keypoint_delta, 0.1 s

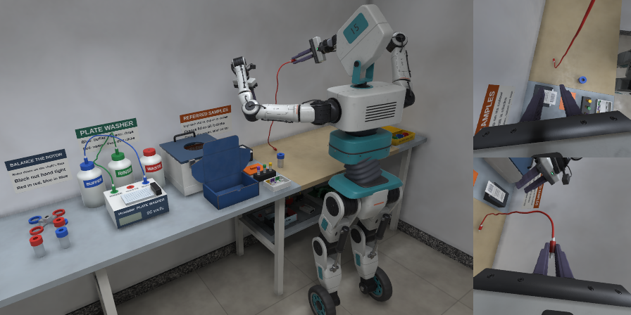R 316 277 1934, -76 40 50, -25 -91 34, 14. L 63 499 1845, 23 93 28, 77 0 -64, 40. Base. Camera 857, -2 41 91, 100 4 0

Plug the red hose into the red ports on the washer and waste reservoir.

R534508468501507489505534482 L501500500499500501499500501
